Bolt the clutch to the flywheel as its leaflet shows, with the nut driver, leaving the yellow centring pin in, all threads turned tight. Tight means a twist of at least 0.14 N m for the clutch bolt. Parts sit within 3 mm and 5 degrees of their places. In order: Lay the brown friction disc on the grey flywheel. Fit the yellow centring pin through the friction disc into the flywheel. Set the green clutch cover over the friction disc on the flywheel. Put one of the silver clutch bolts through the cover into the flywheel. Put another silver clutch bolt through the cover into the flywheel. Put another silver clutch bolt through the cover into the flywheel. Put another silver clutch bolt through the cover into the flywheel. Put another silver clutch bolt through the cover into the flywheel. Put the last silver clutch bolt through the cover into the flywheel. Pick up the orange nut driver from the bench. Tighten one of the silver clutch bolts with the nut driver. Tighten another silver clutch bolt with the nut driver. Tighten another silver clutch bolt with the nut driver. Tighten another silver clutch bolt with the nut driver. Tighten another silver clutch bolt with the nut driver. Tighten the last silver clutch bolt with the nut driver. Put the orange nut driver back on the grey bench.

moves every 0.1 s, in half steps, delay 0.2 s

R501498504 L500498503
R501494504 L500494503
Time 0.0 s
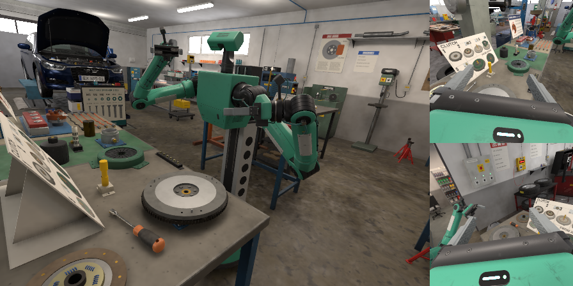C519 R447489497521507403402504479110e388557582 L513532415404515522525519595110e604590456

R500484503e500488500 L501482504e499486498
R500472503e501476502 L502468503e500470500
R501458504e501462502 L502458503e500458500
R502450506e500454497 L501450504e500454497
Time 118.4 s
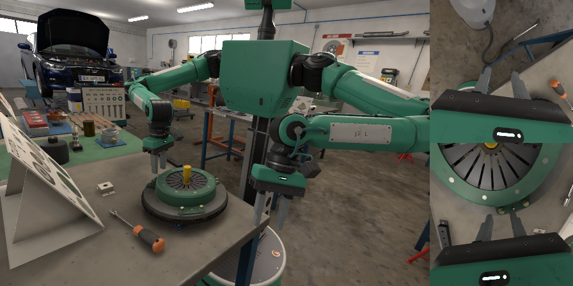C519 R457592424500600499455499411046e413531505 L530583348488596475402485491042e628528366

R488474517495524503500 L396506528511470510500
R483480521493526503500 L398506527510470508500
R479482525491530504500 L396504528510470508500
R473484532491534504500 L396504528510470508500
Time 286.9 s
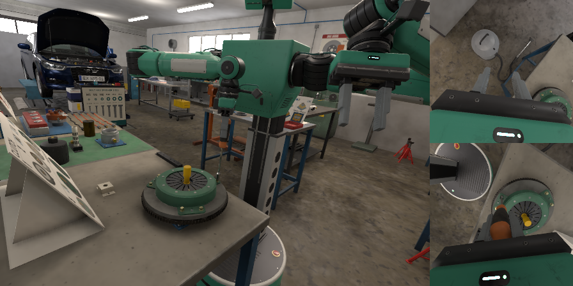C519 R513556424500600500502500400029e430502466 L565519339487587453404500526045e659501378

R496498506501396502500
R496498506500396500500
R496498506502394499500
R494498505500396500500
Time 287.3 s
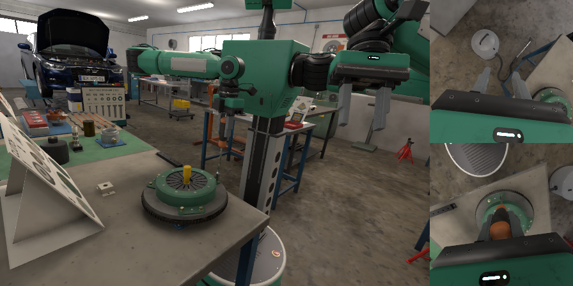C519 R512556425500600501572500431029e430501466 L565519339487587453404500526045e659501378

R495498503500398500500
R495498503501396502500
R496498502501398502500
R496498502500418500500
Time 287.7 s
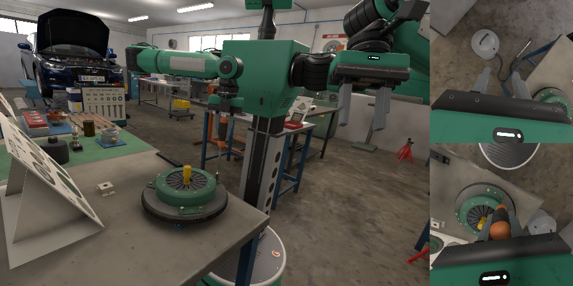C519 R511556425500600501600500502029e429499467 L565519339487587453404500526045e659501378

R496498502500440500500
R499500503500468500500
R501504502500490500500
R501508502
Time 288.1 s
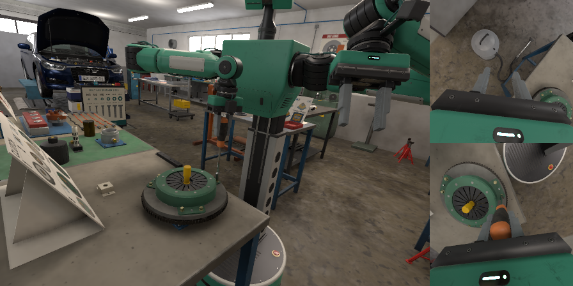C519 R510556425500600500584500554029e429499467 L565519339487587453404500526045e659501378

R499510503
hold
hold
R500498504
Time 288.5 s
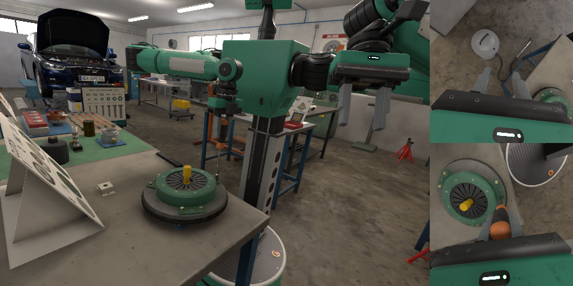C519 R510558425499600501583500556029e429500467 L565519339487587453404500526045e659501378

hold
R502498504500508500500
R502498504500546500500
R503498505500586500500
